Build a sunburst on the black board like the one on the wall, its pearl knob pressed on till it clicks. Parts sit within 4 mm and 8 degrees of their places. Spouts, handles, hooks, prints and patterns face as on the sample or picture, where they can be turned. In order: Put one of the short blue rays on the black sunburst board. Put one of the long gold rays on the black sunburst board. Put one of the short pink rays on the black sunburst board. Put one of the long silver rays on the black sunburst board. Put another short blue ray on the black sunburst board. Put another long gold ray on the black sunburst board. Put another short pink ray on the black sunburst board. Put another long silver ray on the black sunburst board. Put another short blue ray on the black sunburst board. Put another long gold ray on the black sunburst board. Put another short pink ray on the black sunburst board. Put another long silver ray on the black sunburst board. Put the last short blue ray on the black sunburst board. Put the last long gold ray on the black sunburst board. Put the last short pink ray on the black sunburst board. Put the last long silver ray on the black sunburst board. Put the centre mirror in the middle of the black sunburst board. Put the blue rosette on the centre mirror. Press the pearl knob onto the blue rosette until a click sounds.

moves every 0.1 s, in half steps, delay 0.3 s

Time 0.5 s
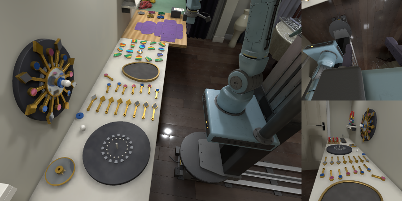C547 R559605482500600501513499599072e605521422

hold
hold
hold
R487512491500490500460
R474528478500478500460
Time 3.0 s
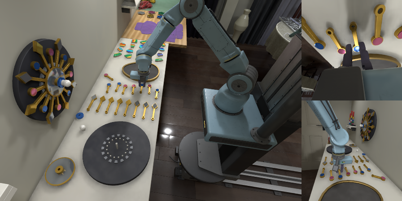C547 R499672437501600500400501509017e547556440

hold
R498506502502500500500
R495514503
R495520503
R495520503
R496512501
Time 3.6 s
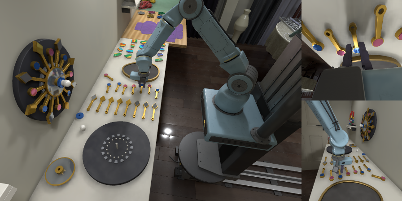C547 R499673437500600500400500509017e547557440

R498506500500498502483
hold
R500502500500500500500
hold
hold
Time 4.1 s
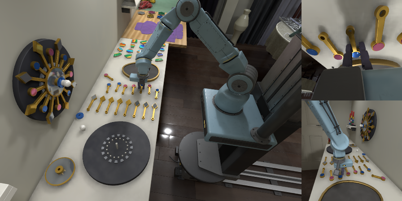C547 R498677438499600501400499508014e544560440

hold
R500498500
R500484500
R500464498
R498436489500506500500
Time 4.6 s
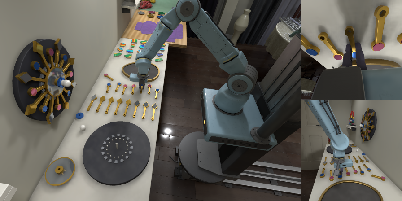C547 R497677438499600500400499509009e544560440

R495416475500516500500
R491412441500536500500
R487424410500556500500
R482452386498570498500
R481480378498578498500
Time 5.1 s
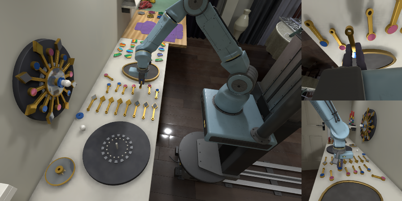C547 R497662434499600501402499517009e550552437

R480496374500582500500
R479498369500582500500
R479500367500582500500
R479502369500582500500
R481500372500582500500
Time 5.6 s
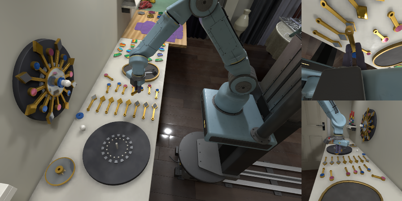C547 R492654402499600500435499576009e548544413

R480500374500582500500e490520406
R481502372500582500500
R481502372498582500500
R481502370498584500500
R481502372500584498500
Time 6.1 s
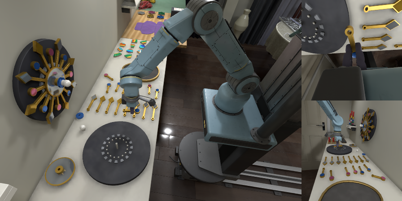C547 R486654367499600501507499600009e544547386

R480502374500582498500
R481506372500580500500
R483522380500576502500
R484540395500568500500
R490554429498546500500
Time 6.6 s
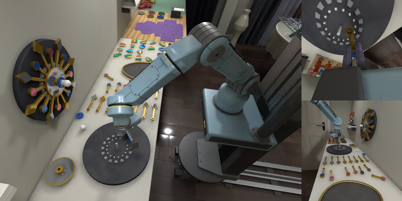C547 R481654332500600500576499565009e544558359

R495558464498524502500
R498544489500510502500
R498528500500504500500
R498514502
R499508504
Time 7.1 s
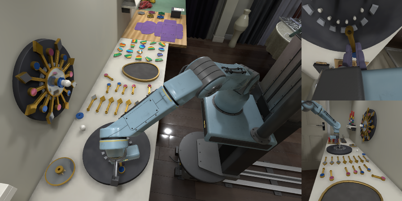C547 R478665312500600500596500527009e543575341

hold
hold
R500500500
hold
hold
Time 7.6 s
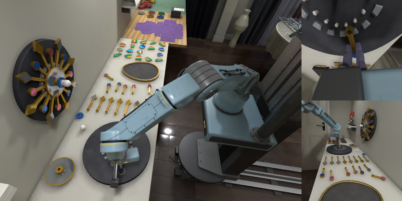C547 R478669312500600500597500526009e542577340

R495502503
R491502504502502500500
R491506506
R495508503502502500500
R495510503
R498510500
R500512500
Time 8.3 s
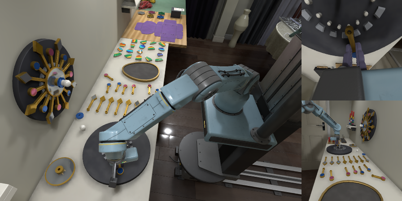C547 R477669312500600501597500525009e542579340

R502510500
R500508500
hold
R500502500
hold
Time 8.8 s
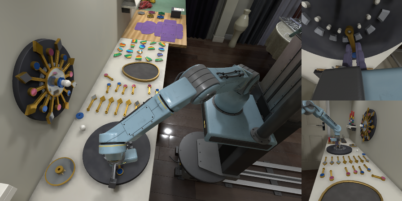C547 R476673313500600501597500524009e541581340

hold
R500502500500500500510
R500502500500500500508
hold
hold
R498496500
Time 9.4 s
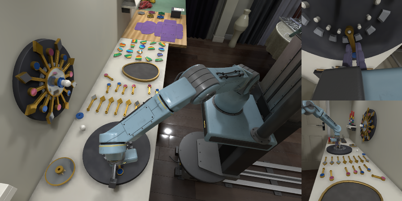C547 R476673313500600501597500524011e541581340

R496486499
R496470501
R495456505
R490448529500504500500
R479444563500508500500
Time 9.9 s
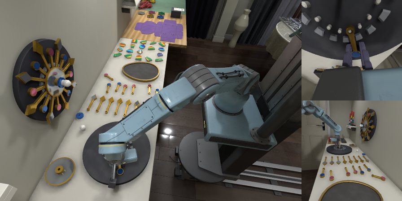C547 R476672313500600501597500524017e541580340

R468454598500512500500
R460474619500516500500
R459490626500516500500
R458498630500516500500
R457498632498516500500
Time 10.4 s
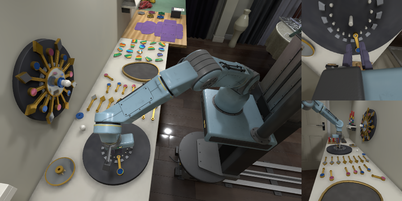C547 R471659326499600501598500519017e541571348

R458500628498516500500
R458500628500516500500
R460502629500518500500
R460510629500518500500
R461526625500516500500
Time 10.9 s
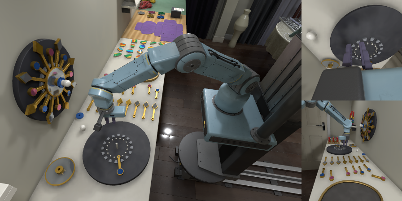C547 R460657360500600500600500504017e533569366

R468542598500512502500
R479558563500508502500
R489556533
R496542509
R502524502
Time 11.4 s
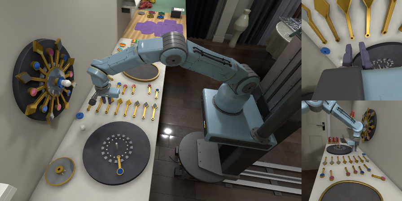C547 R450662393500600500599500489017e524577383

R502514500
hold
hold
hold
R502508500
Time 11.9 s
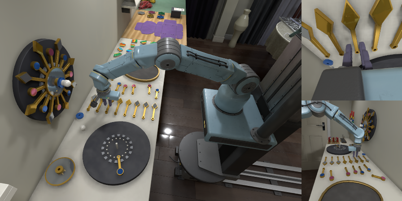C547 R449672397499600500599501487017e521584386

R502514498
R502518498500502498500
R502518498
R502514500
R502508500500500500483
hold
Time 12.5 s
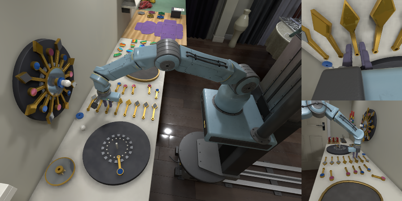C547 R449675397500600500599500487017e520585386

hold
R500500500
hold
hold
R500498500
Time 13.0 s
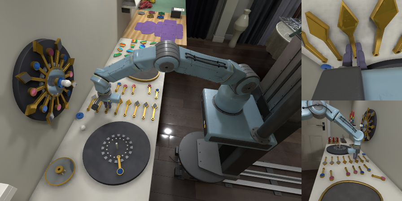C547 R450677397500600500599500487009e520586386

R500482500
R500462498500498500500
R502434488500488500500
R505414474500474500500
R512414449500448500500
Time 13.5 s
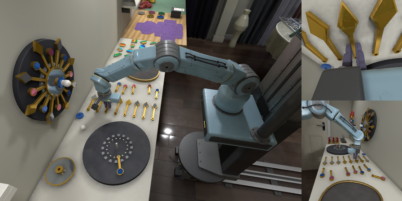C547 R450676397500600500599500487009e520585386

R518430428500426500500
R520456418500416500500
R521476416500412500500
R520494418500414500500
R519498416500412500500
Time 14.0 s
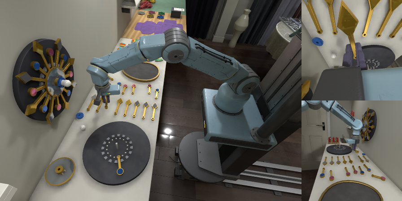C547 R452656387500600500597500523009e527572383

R520500420502414500500
R520500418500414502500
R521500416500414502500
R520500420500414500500
R520500420500414500500
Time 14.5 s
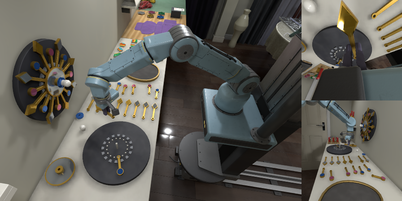C547 R457653365500600500549500587009e530568377

R520500418500414500500
R520500418500414500500
R520502418500412500500
R520506418500412502500
R520510418500414502500
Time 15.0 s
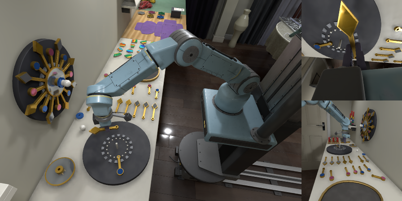C547 R463653342499600500470500595009e531569371

R520524418500416500500
R519538426500420500500
R515552446500440500500
R508556471500466500500
R503548486498484500500
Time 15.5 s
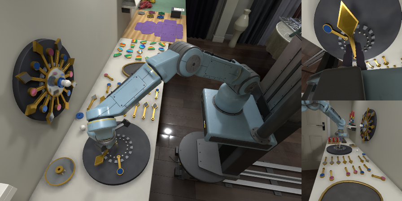C547 R468656320499600501410499544009e531575362

R501532494
R500516500
R500506502
R500502502
hold
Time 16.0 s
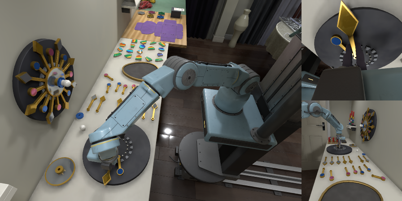C547 R470668312499600500401499513009e529584358

hold
R500500500502498500500
R500502502502498502500
R500506502502498502500
R498506502
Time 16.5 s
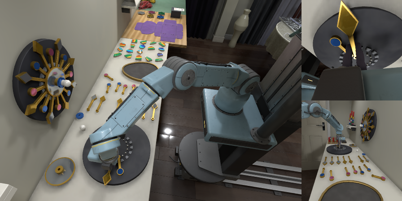C547 R470669312499600500401499514009e529584358

R500510500
R500512500
R500512502
R500510500
R500506500
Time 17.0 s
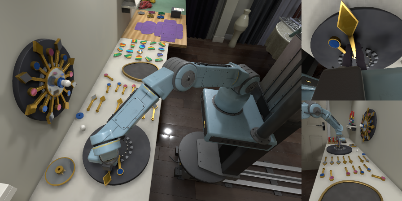C547 R470671312498600501401498512009e529585357

R500504500
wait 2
R500504500500498500510
R500504500500498500508
R500502500500500500500
hold
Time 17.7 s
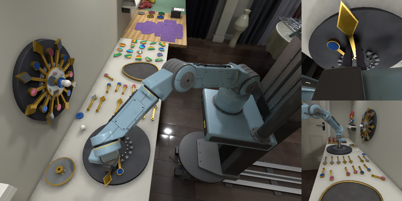C547 R470672312498600501401498512009e528586357

R502494500
R504486501
R504472501
R501460504
R499448524
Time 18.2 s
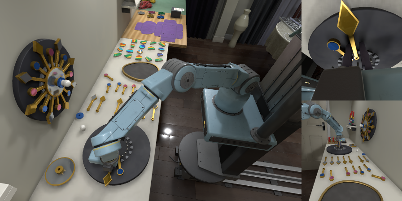C547 R470673312498600501401498512017e528586357

R500446559
R500452594e502436574
R499472616
R498490624
R500496624
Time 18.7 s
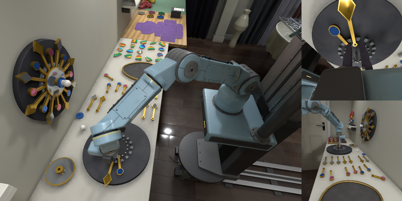C547 R471663316498600501401498512017e530576362

R501498629
R501500627
R499500626
R499500628
R499500630
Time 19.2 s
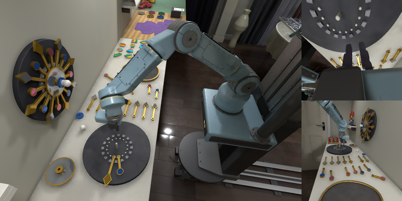C547 R471658352498600501401498512017e531563385

R499500626
R499500626500502498500
R499498630
R499500628
R501504627
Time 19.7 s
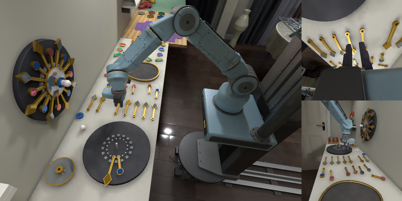C547 R471658386498600501401498512017e534559406

R500516622
R499532616
R501546586
R502554553
R500552522
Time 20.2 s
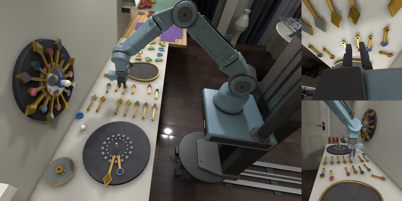C547 R471658418499600501401499513017e537560425

R499538506
R500522500
R500510500
R500504500
hold
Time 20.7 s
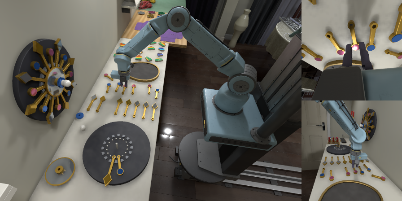C547 R471671434499600501401499513017e534569433

hold
hold
R498506500498500502500
R498514500
R498520500
R498518500
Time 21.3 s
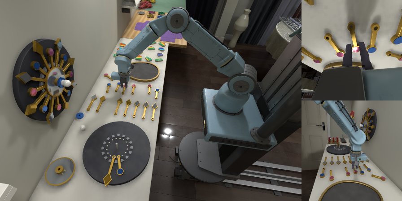C547 R471673434499600501401499513017e534570433

R498514500
R500508500500500500483
R500502500
hold
hold
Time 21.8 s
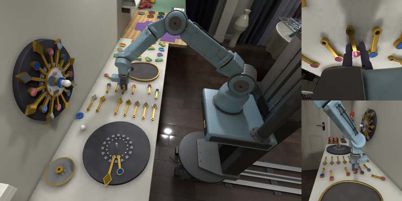C547 R471677434499600500401499513017e533573434

hold
hold
R500498500
R500484500
R499468494500504500500
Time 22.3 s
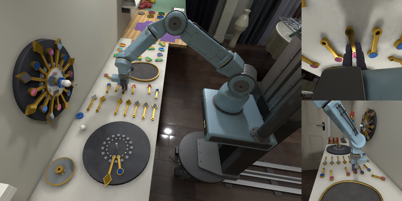C547 R471677434499600500401499513009e532573434

R497450473500524500500
R494444446498546500500
R493456423500564498500
R494476409500576498500
R491490402500582498500
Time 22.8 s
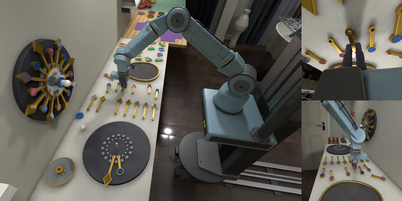C547 R470669430498600500403499525009e534568432

R491494402500584500500
R491500402500584500500
R493500403498584500500
R492500405498584500500
R491500402500584498500
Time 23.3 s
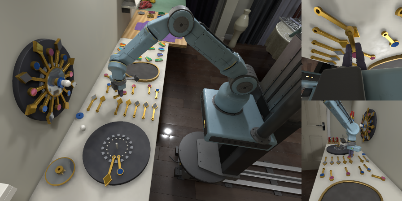C547 R468664405499600500445499583009e532562411

R491500400500584498500
R491500400500586500500
R493500403500586500500
R491500400498586500500
R491500402498584500500
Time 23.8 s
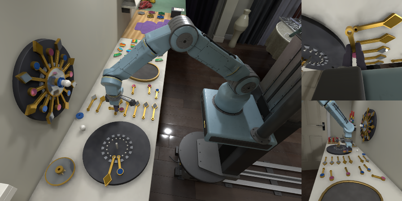C547 R466664381499600500513500599009e531564387

R490500404500584500500
R493502403500584500500
R493502403498584500500
R492500405498584500500
R491500402500584500500
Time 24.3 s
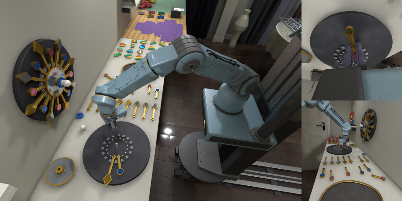C547 R463664352499600500585501553009e533570364

R493504403500582498500
R493508413498576500500
R494512429498562500500
R496514448500546500500
R498516469500528500500
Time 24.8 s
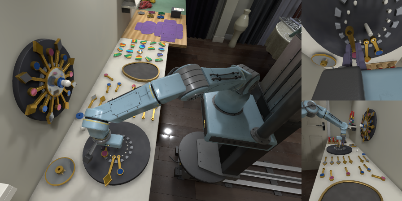C547 R461664326500600500598500479009e536584346

R499516485500514500500
R499510496
R498506500
R500502500
hold
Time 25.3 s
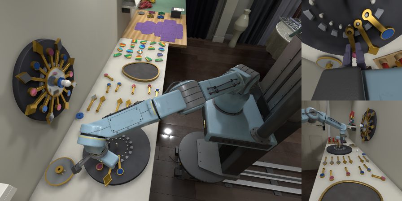C547 R460668316500600500586500449009e535595340

hold
hold
R500504502500502502500
R501510504
R501514504502502500500
R500516502
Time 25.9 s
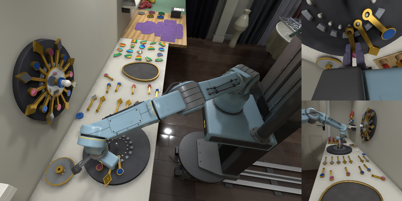C547 R460669316500600500586500449009e535596340

R500514500
R500510500
hold
R500502500
hold
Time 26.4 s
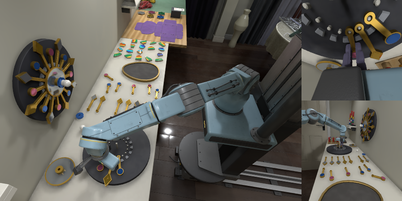C547 R460672317499600501586501448009e535597339

hold
R500502500500500500510
R500502500500500500508
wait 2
R500494500
R498486502
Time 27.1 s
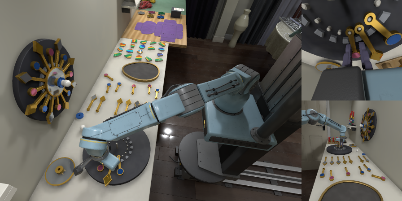C547 R460673317499600501586501448017e535598339

R497472504
R499458506
R511448525500496500500
R530444555502490500500
R545452582504486499500
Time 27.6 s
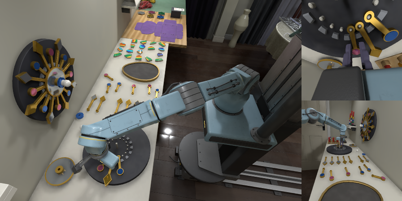C547 R460669317499600501586501448017e535596340

R552472598507484497500
R558490609509482498500
R563496616509482498500
R563498616509482498500
R560500618507482497500
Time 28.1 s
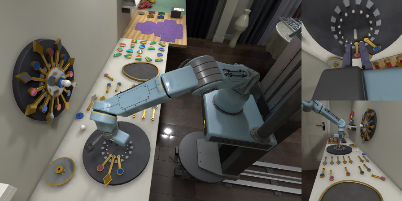C547 R470658336500600504591502458017e543574343

R560502618507482497500
R562504618509482496500
R561512616509482496500
R558526609507484495500
R546542589505488497500
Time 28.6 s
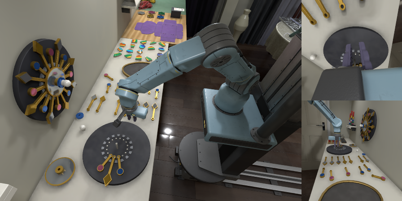C547 R487658367500599510597502475017e549556353

R530554555504492499500
R515554527502496498500
R504540509
R500522502
R500512498
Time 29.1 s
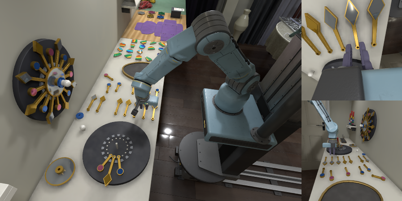C547 R499668389501599515599501487017e546552364

hold
hold
hold
R502508500
R504516501
R504520501
